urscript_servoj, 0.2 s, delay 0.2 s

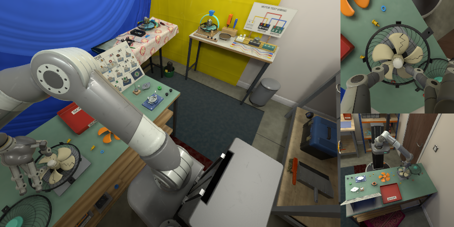R joints -5 38 40 90 -47 72 -107, 554 326 157, 0 0 -100, -76 65 0, 43, tips 0 -34 176, 30 125 157, 0 32 178, -30 123 158. Torso joints 718. Base. Camera -14 100 778, 37 -46 -81, -78 -63 0
servoj([-0.0878, 0.6646, 0.7044, 1.5788, -0.8202, 1.2634, -1.8707])
rq_move(184)
set_thumb([0.000, -0.034, 0.176])
set_index([0.030, 0.125, 0.157])
set_middle([0.000, 0.032, 0.178])
set_ring([-0.030, 0.123, 0.158])
set_torso([0.718])
set_base([0.000, 0.000, 0.0000])

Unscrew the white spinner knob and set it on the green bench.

servoj([-0.1219, 0.6659, 0.6485, 1.6125, -0.7807, 1.1938, -1.5841])
rq_move(183)
set_index([0.030, 0.124, 0.157])
set_ring([-0.030, 0.125, 0.157])
set_base([0.000, 0.000, 0.0003])
